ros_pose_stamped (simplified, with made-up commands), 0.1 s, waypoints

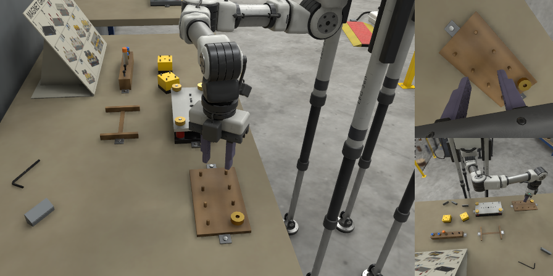R 587 432 98, 0 -1 -100, -86 51 0, 40. Base. Camera 689 1062 608, -10 -81 -58, -99 11 2
pose: {position: {x: 0.5868, y: 0.4321, z: 0.0975}, orientation: {x: 0.496, y: -0.868, z: 0.002, w: 0.003}}
gripper: {position: 0.0401}
base: {forward: 0.0000, left: 0.0000, turn_left: 0.000}

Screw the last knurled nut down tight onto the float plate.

pose: {position: {x: 0.5673, y: 0.4939, z: 0.0891}, orientation: {x: 0.742, y: -0.670, z: 0.000, w: -0.002}}
base: {forward: 0.0005, left: 0.0002, turn_left: 0.000}
